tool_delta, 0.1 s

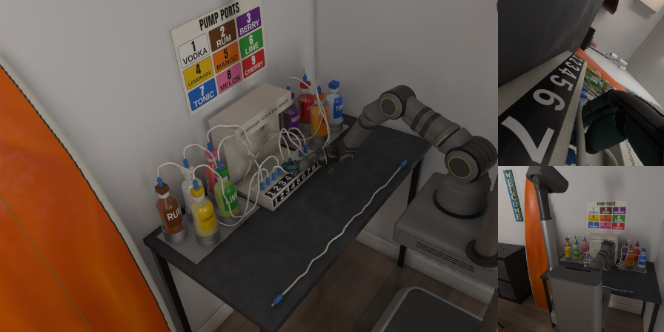R 29 989 1245, -85 25 47, -52 -19 -83, 9, tips 11 29 104, 20 50 106, 6 50 106. Base. Camera 1072, -7 62 78, 99 11 0

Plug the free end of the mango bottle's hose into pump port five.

R499500500500500500513t502493500i500507499m500507499 B500500500
